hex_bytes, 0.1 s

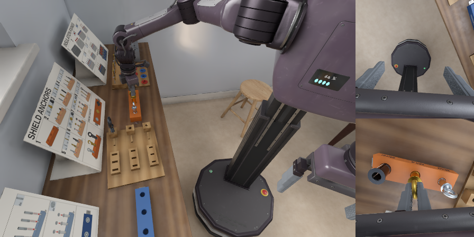R -200 626 724, 0 100 0, 51 0 -86, 8. L 276 345 120, 0 100 0, -92 0 39, 110. Base. Camera 730, 4 75 67, 100 -5 0

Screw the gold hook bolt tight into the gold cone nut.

7FF7FE7F4803803965942800800800800800800000800800800
